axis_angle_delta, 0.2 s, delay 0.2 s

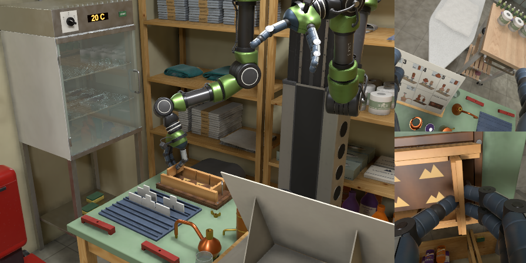R 338 -342 866, -2 -13 -99, 11 -99 13, 4, tips 0 -12 145, 12 10 146, -12 9 146. L 548 253 1410, 80 10 -59, 31 -91 28, 126, tips 0 75 145, 12 -74 147, -12 -74 147. Base. Camera 1467 817 1626, -69 -63 -36, -67 74 -2

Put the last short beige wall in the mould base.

right position: 0.0 -0.1 -2.4; rotation: 0.79 -0.61 -0.01 0.4; gripper: 0.0; thumb: 0.0 1.3 -0.6; index: 0.0 -1.0 -0.4; middle: 0.0 -1.3 -0.6
left position: 0.0 0.0 0.0; index: 0.0 0.0 0.0; middle: 0.0 0.0 0.0
base: 0.0 0.0 0.0
